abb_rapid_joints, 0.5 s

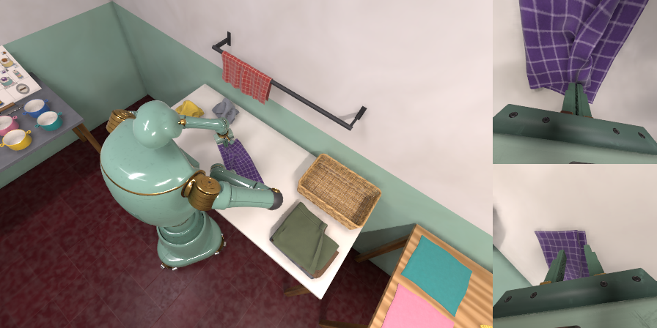R joints 62 41 -107 138 68 -124 81, 298 -179 85, 38 -17 -91, -82 39 -41, 35. L joints 50 14 -64 79 73 -102 -29, 490 56 34, 12 -5 -99, -90 42 -13, 2. Torso joints 368. Base. Camera -155 -552 1288, 43 29 -86, 64 -77 6
T_ROB_R: MoveAbsJ [62.5,40.9,-107.2,137.5,68.2,-124.0,80.5], vmax, fine, tool0;
T_ROB_R: g_MoveTo 34.5;
T_ROB_L: MoveAbsJ [50.0,13.6,-64.2,78.9,72.7,-101.9,-29.1], vmax, fine, tool0;
T_ROB_L: g_MoveTo 2.0;
Set_torso [368.3];
Set_base [0.0,0.0,0.0];

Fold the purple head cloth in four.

T_ROB_L: MoveAbsJ [49.6,15.2,-64.0,82.1,71.7,-101.4,-28.3], vmax, fine, tool0;
T_ROB_L: g_MoveTo 0.0;
Set_base [0.0,0.1,0.0];
